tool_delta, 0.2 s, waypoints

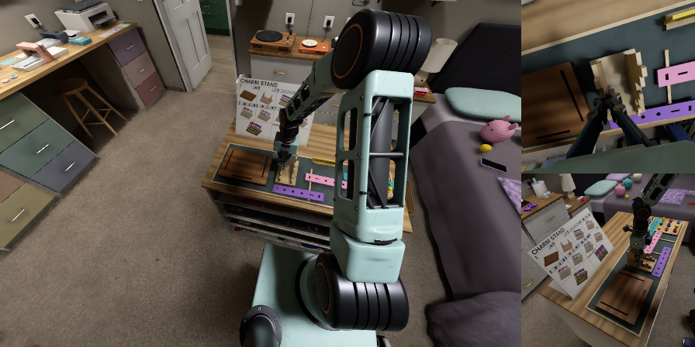R 104 662 492, 0 100 0, 97 0 -24, 5. Base. Camera 730, 0 83 56, 100 0 0

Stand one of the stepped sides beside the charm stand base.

R500500477500500500495 B500500500
